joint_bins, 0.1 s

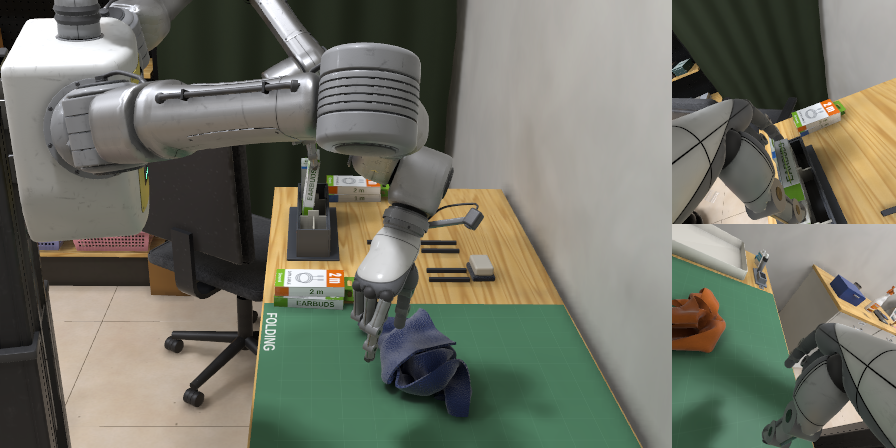R joints 96 69 -109 129 107 -92 -152, 446 -338 1014, -1 0 -100, -72 -70 1, 53, tips 11 4 134, 16 99 135, 7 47 80, -11 44 71. L joints 100 77 -119 125 -121 82 -17, 495 388 1014, 27 -4 -96, -13 -99 1, 55, tips 11 -2 134, 17 -98 135, 7 -47 74, -11 -44 65. Torso joints 793. Base. Camera 143 -1241 1636, 22 88 -43, 97 -23 2

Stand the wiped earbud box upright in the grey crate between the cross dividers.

128 128 128 128 128 128 128 130 128 128 128 128 128 128 128 128 128 128 128 128 127 125 126 126 131 128 126 98 128 128 128 128 128 128 128 128 128 128 128 128 128 128 128 128
